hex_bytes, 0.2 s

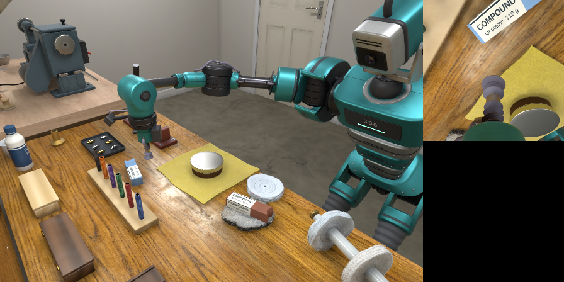R -175 426 659, 1 100 0, -2 0 100, 40. Camera 508, -1 50 87, 100 2 0

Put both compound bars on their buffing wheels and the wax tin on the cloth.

99B8EC7E8800800800000
